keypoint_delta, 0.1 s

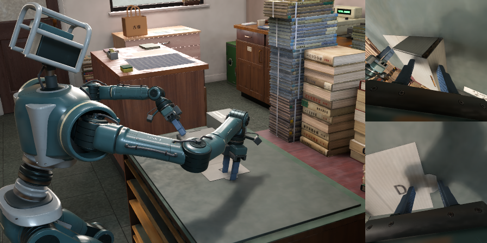R 131 703 1368, -17 98 -3, 37 3 -93, 51. L -31 645 1635, 52 72 -47, 16 46 88, 50. Base. Camera 726, -2 34 94, 100 5 0

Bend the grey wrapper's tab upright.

R497499508504503488501499496 L501506498497501498499506505 B500500500
